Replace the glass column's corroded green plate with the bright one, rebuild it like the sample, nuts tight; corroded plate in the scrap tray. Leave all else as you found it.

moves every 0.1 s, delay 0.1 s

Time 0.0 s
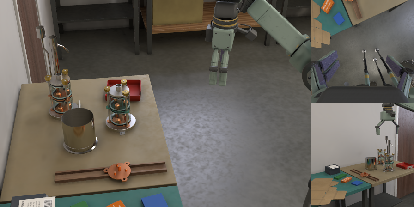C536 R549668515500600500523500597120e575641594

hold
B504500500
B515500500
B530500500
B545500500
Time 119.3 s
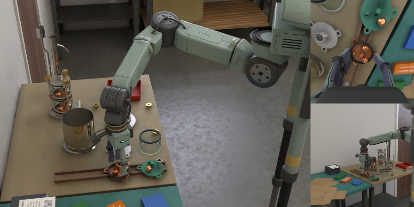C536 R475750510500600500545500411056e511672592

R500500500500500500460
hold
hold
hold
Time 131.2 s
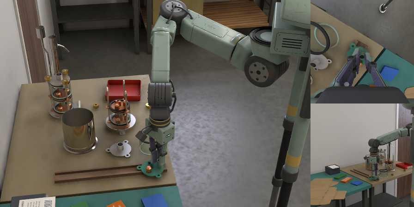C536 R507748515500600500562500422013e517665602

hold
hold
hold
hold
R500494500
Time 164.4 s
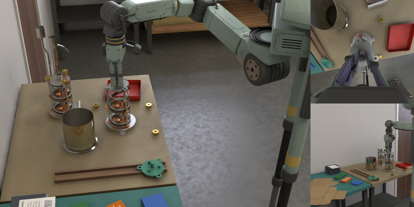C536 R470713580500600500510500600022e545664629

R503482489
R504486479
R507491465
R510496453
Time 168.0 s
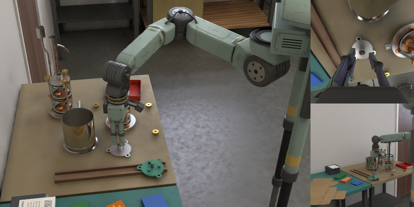C536 R473744540500600500514500599041e525676615

R501452501500510500540
R501448503500511499535
R501450504500512499500
R502452506500512500500
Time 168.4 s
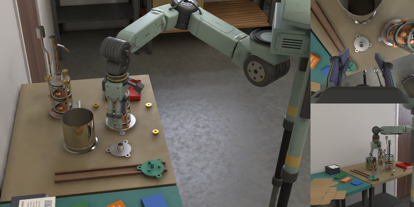C536 R474720542500600500531500595080e528663614

R503457508500511500500
R504467512500509499500
R505481516500507499500
R504493525500507500500
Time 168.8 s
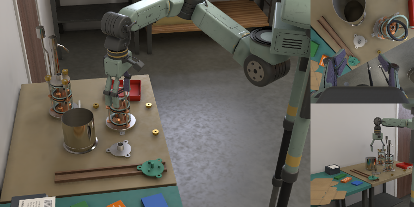C536 R475706546500600500543500590088e531657615

R502499534500507500500
R496500543500509500500
R491500548500510499500
R487501549500510499500
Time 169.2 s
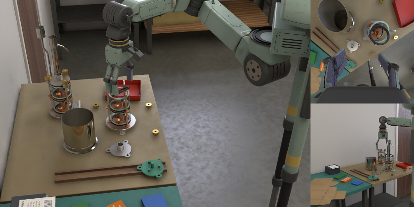C536 R474705561500600499554501584088e539657622

R485501546501510500500
R487502540501509500500
R491504530501507500500
R494506517501504500500
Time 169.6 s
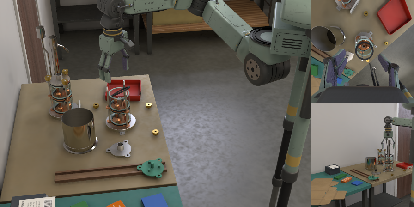C536 R468706580501600499565500576088e544658626

R497507506500502501500
R499505500
hold
hold
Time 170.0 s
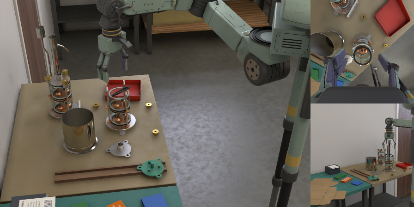C536 R467708583500600499567501574088e545660628

R501502499499500498495
R503505498497500496500
R504508497495499494500
R504510496493499493500
R505513495491499491500
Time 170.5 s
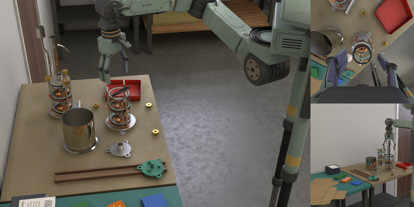C536 R468711582507600494567500575083e543663627

R506515495490499490500
R506517495494499493500
R504517496
R503515497
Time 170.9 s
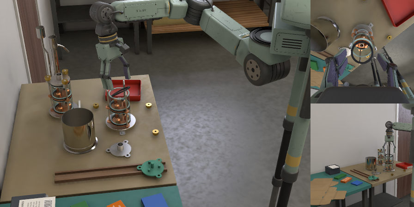C536 R471718580519597484566500576083e541669627

R503512498
R502510499
R501507499
hold
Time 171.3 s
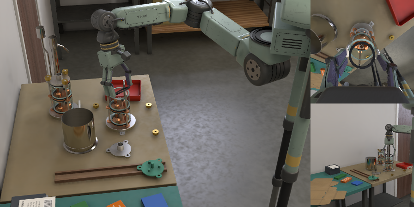C536 R471722579518597484566500575083e541671628

hold
hold
R500500500499500500487
hold
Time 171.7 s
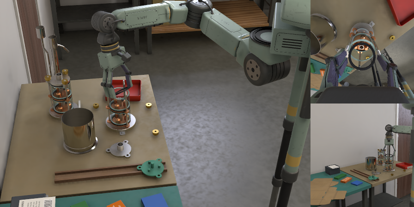C536 R472723579518597484566500575083e541672628

hold
hold
hold
hold
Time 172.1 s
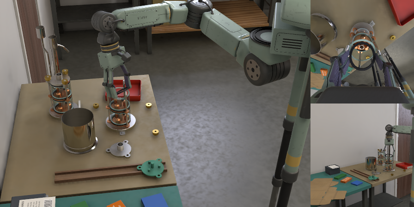C536 R472723579518597483566500575070e541672628

hold
hold
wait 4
R500499501501500501500
R499498501502500501500
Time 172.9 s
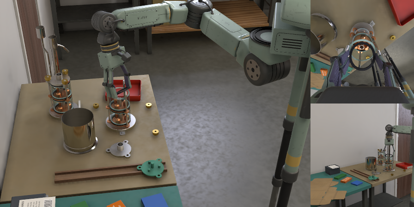C536 R472723579518597484566500576070e542672629

R499496500502500502500
R498495500503500503500e503491500
R498496501505501506500
R499498501507501508500
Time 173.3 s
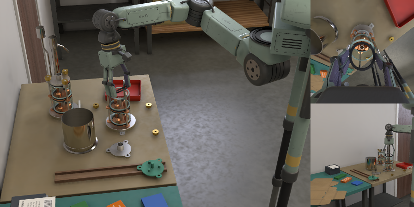C536 R471721579514598488566500575070e542670628

R500498500507500508500
R499499500507500507500
R499499501505500505500
R500500501503500504500
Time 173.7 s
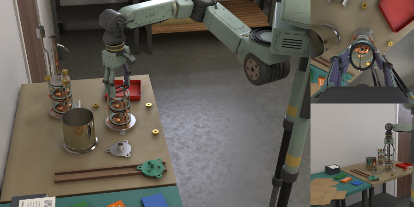C536 R471721579503600497566500575070e545666629

R500500500502500502500
hold
hold
hold
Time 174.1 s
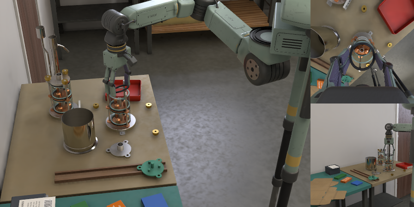C536 R471721579500600500566500575070e546664630

R500500500501500501500
R500500500502500502500
R500501500503500504500
R500501500504500505500
